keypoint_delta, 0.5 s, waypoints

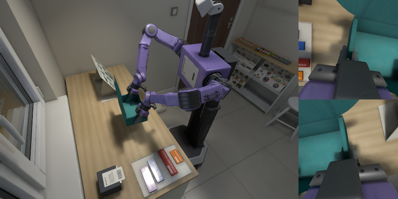R -151 859 912, -47 87 -16, -35 -2 94, 13. L -72 860 695, -46 87 -18, -34 2 94, 13. Base. Camera 1746, 1 69 73, 100 -2 0

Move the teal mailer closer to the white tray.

R500493499495501515504501491 L499493502506501484497500509 B500500500
